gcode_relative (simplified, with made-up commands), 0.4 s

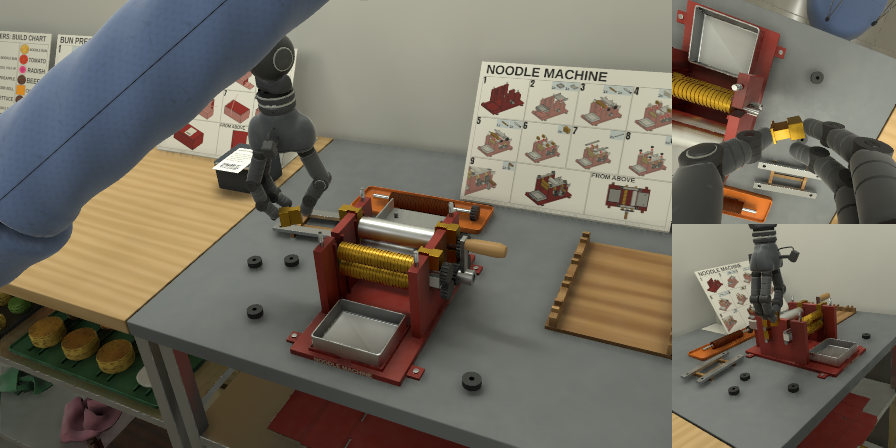R 501 -606 194, 1 1 -100, 31 95 1, 25, tips 0 -23 176, 15 30 179, -15 17 176. Base. Camera -506 -666 760, 85 -1 -52, -7 -99 -11

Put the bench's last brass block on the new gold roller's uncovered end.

G91 G1 X-24.2 Y-52.4 Z13.0 A0.0 B0.2 C-24.4 S9.8
